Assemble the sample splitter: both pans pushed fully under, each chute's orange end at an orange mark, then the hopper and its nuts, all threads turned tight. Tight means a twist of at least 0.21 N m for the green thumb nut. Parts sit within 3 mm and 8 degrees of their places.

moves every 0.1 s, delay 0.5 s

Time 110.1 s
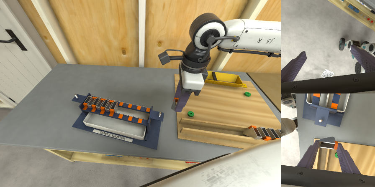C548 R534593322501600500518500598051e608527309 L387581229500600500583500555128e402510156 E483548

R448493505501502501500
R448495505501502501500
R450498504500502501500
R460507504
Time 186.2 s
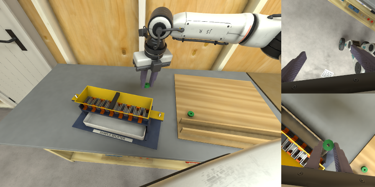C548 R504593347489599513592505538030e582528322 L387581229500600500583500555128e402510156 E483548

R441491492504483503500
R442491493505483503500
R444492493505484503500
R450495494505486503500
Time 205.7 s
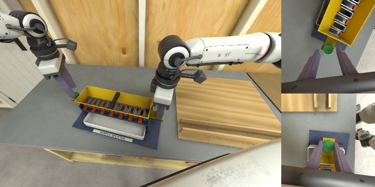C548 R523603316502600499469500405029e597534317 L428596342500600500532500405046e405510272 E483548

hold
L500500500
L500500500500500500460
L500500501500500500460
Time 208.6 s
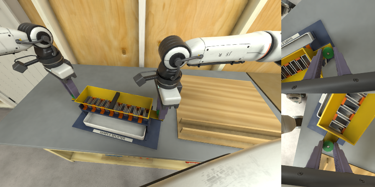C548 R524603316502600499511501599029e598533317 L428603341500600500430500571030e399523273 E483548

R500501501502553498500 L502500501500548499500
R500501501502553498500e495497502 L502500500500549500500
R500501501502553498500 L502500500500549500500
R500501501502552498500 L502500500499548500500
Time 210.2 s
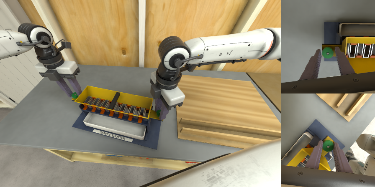C548 R524604316502600499534499406039e597531317 L428603342500600500599500490038e398529273 E483548

R499500500500481500500 L500500500500478500500
R499500500499463500500 L500500500500456500500e501495500
R500500500499457500500 L500500500500449500500
R500500500499456501500 L500500500500449500500
R500500500499456501500 L500500499500449500500
R500500500500456500500 L500500500500449500500
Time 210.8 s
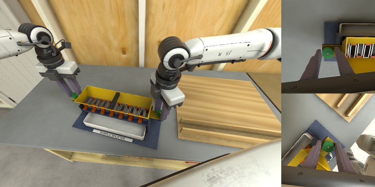C548 R524604316502600499538499407039e597531317 L428603342500600500600500494038e398528273 E483548

R500500500500456500500e500498500 L500500500500448500500e502494500
R500500500499456500500 L500500500500448500500
R501499500499456500500 L500499500500449500500
R500500500499456501500 L500500500500449500500
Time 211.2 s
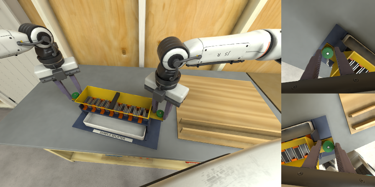C548 R523604316502600499590498457039e597532317 L428603341500600500569500572038e398527273 E483548

R500500500499456501500 L500500500500448500500
R500500500499456500500e501498500 L500500500500448500500
R500500500499456500500 L500500500501448500500
R500500500499456500500 L500500500501449500500e501492499
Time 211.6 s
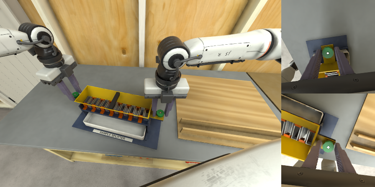C548 R523603316502600500599498515039e597532317 L428603342500600500507500600038e399524273 E483548

R500500500499456500500 L500500500500449500500
R500500500499456501500 L500500500500448500500
R500500500499456501500 L500500500500448500500
R500500500500456500500 L500500500500449500500
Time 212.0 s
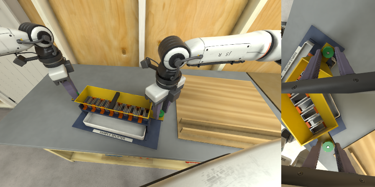C548 R523603316502600499568499573039e597532317 L428603341500600500434500575038e400523273 E483548

R500500500500456500500e500498500 L500500500500449500500
R500500500499456500500 L500500500500449500500e503493500
R500500500499456500500 L500500500500449500500
R500500500499456500500 L500500500500448500500
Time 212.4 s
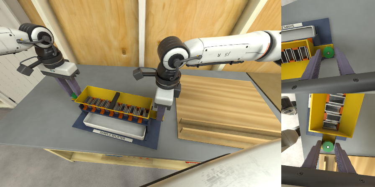C548 R523604316502600499508501600039e598533317 L428603341500600500400500507038e401521273 E483548

R500500500499456500500 L500500500500448500500
R500500501499456500500 L500500500500449500500
R500500500499456500500 L500500500500449500500e506490501
R500500500499456500500 L500500500500448500500
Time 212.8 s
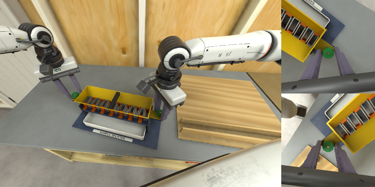C548 R523603316502600500437501578039e597533317 L428603342500600500431500428038e402518273 E483548

R500500500499455501500 L500499500500448500500
R500500500499459500500e500497500 L500500500500452500500
R500500500499475500500 L500500500500471500500
R500500500500491500500 L500500500500490500500
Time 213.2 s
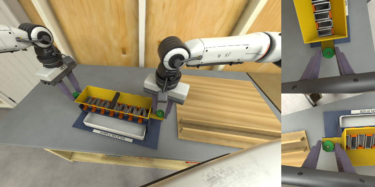C548 R523603316502600500405502530039e597534317 L428603341500600500493500400038e403515274 E483548

hold
R500500500500500500461 L500500500500500500462
hold
hold
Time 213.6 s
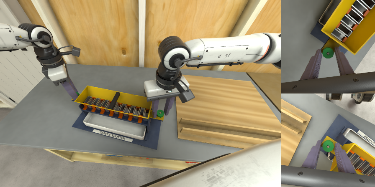C548 R523603316502600499405502469039e597533317 L428603342500600500560500420038e405512274 E483548

hold
hold
hold
hold
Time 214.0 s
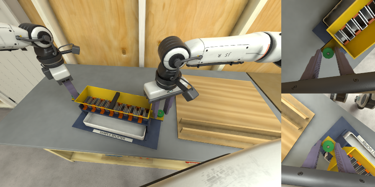C548 R523603316502600499406501465039e597533317 L428603342500600500564500423036e405512274 E483548

hold
R500500500500519500500 L500500500500522500500
R500500500501538500500 L500500500500544500500
R500500500501544499500 L500500500500551500500
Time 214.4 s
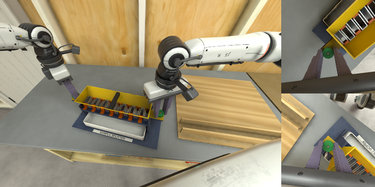C548 R523603316502600499406501465029e597533317 L428603342500600500564500423030e405512274 E483548

R500500500501544499500 L500500500500551500500
R500500500502544499500 L500500500500552500500
R500500500502544499500e497497501 L500500501500552500500
R500500500501544499500 L500500501500551500500
R499500500501544499500 L500500501500551500500
